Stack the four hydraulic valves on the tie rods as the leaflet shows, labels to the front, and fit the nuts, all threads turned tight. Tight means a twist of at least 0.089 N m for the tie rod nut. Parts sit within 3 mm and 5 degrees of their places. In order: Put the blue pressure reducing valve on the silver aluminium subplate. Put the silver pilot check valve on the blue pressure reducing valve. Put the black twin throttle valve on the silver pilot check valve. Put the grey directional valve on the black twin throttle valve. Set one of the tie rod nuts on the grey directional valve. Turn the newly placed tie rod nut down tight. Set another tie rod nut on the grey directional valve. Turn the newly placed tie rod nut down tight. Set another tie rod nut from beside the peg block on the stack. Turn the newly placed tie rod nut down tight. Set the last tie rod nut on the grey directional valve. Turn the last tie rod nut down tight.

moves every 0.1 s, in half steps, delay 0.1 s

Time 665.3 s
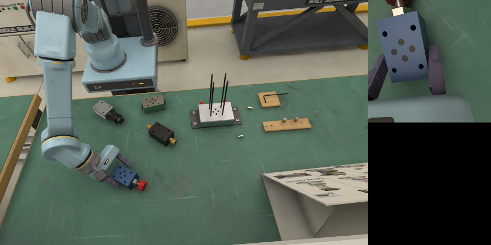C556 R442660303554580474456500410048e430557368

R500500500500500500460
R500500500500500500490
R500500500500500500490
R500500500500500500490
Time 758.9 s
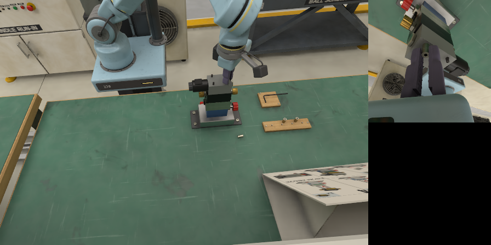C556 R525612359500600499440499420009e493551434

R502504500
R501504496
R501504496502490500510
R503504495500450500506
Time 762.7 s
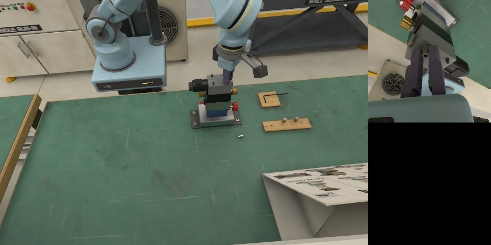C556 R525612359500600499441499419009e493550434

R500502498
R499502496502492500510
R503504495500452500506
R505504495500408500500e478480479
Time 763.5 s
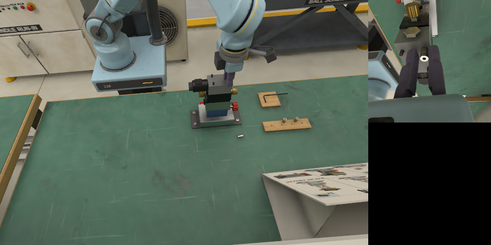C556 R527613358500600500537500407015e485544426

R507498506500386500500
R503498505500394500485
R499498504500434500500
R497500503500478500500
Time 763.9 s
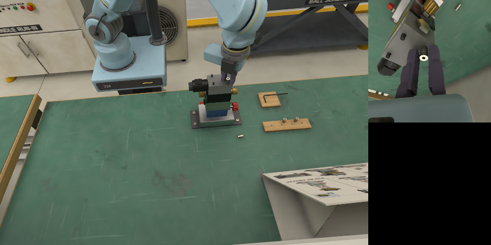C556 R527613359500600500589500455010e479540421

hold
hold
hold
hold
R496500501500528500500e510504512
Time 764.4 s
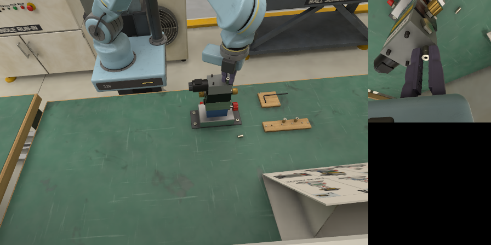C556 R527613359500600500590500456009e479540422

R493500503500556500500
R489500504500566500500
R486502507502568500500
R483502511502570500500
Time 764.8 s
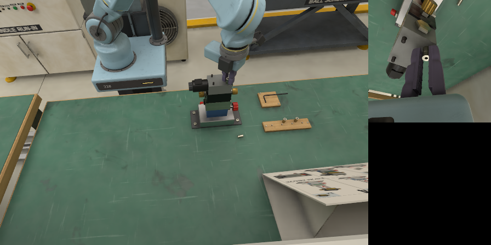C556 R527613359501600499563498422009e482541426

R482502517503570503500
R484502519505570503500
R485502521505570503500
R489502522506568501500
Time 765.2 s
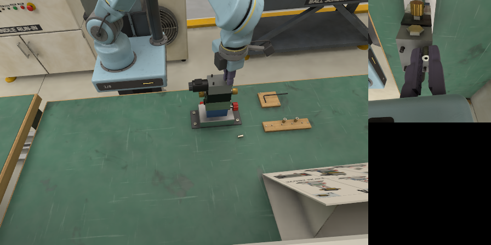C556 R526612359501600498524498403009e485543429

R493502525506568501500e523518526
R497502524506568501500
R501502525506568501500
R505502524506568501500
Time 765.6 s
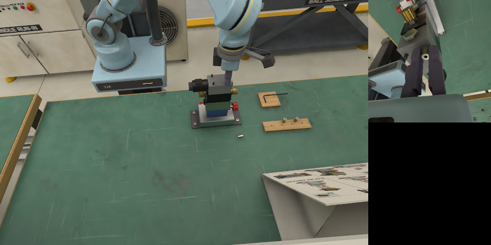C556 R525612359500600498473498404009e490548433

R509502523506562499500
R509502523504540499500
R510502521504514499500
hold
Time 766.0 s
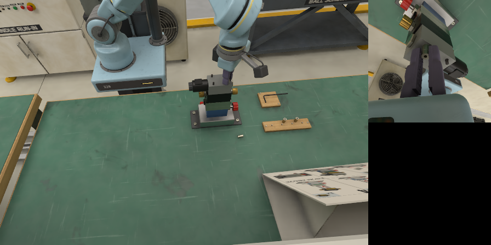C556 R525612359499600498441498419009e493551434

R512502521
R512502521505502497500
R512502521505514497500
R514502521504526499500
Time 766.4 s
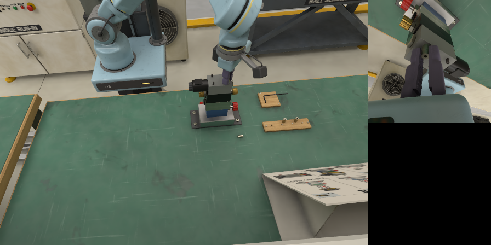C556 R525612359500600498437498422009e493551435

R514502519504530499500
R517502518505532497500
R517504518503532497500
R517504518503532497500
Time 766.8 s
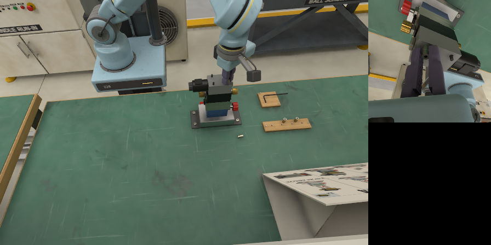C556 R525612359499600498421498439009e495553436

R517504518505524497500
R502500502500496500500
hold
hold
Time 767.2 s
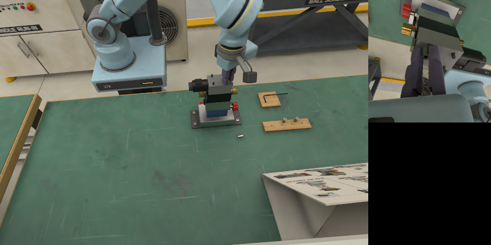C556 R525612359499600498419498442009e496554436

hold
hold
R502486500500500500510
R503474497500496500515
R503468495501478496500
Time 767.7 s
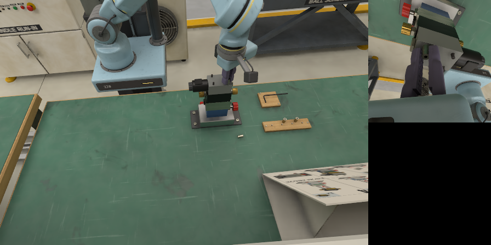C556 R525610359499600498419498441016e495553435

R503480497503458495500
R505490495502432492500
R505494497502412490500
R505496497501406488500
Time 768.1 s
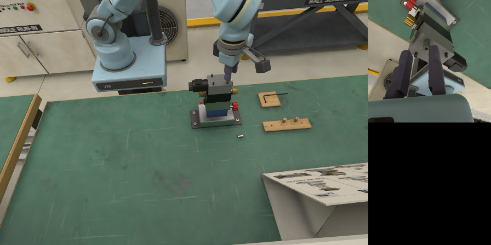C556 R526607358505600502465503406024e488546430

R505496495499404485500
R507496495497404485500
R507496495495404485500
R507496495493404484500
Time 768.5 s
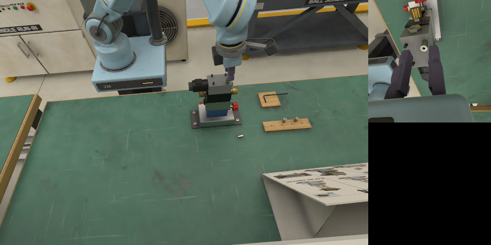C556 R527607357513599506528502404024e480540423

R507496495494406482500
R505496495492406482500e474492468
R505496495488404479500
R507496497486406479500
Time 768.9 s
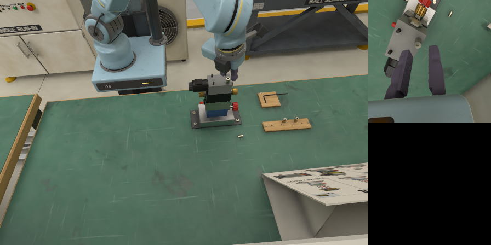C556 R529606356522597513588486455024e473538416

R505496495486408479500
R505498497485408476500
R503498497481408475500
R502498498479408473500
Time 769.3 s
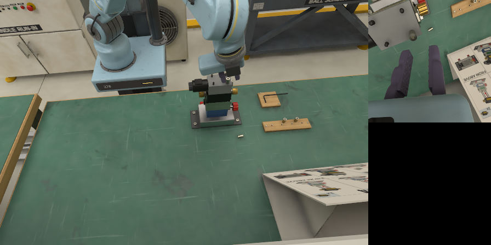C556 R530605355527595518594470516024e467537409

R504498499477410473500
R504500499475412472500e480500479
R504498499475412472500
R502500498474412470500
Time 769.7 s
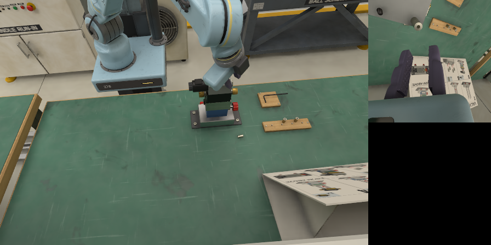C556 R531605355534591523547462580024e462537403

R501500496472414467500
R502500498468412466500
R504500499468414466500
R504500499469418465500
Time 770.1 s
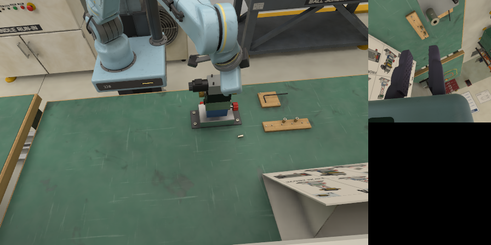C556 R531605355539588527486476596024e456538397

R503502497469422465500
R506510491477444474500
R512522484487470487500
R515548479495490495500e520526476
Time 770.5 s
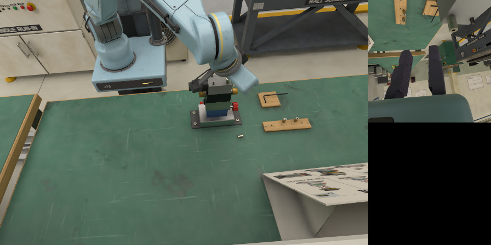C556 R533608353543585530444499583024e453541391

R517574477498498498500
R517594479
R513600480
R512600482
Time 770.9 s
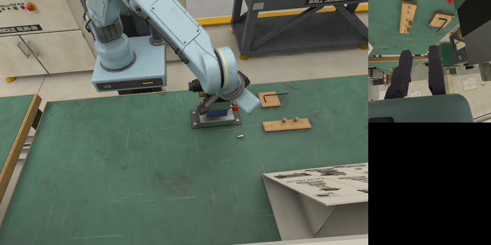C556 R536626348544585530443500582024e459550383

R512604482
R509600486
R506592489
R505576495e519542480
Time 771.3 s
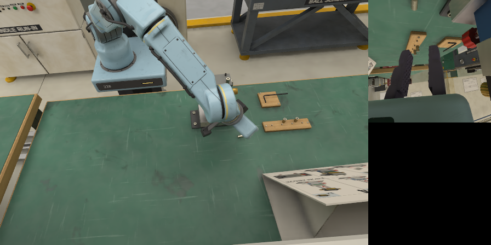C556 R538648345544585530443500582024e463562375

R502560498
R500530500
R498510498
hold
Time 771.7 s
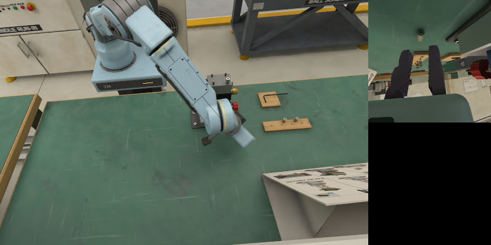C556 R539657345544585530443500582024e465567373

hold
R502514502
R505526503
R506528501
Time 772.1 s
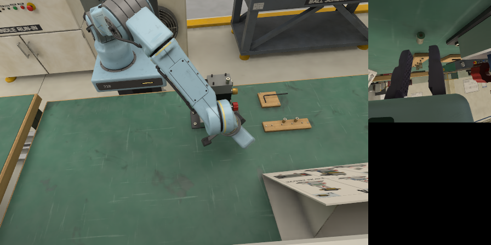C556 R539659345544585530443500582024e466568372

R504522499
R502512498
hold
hold
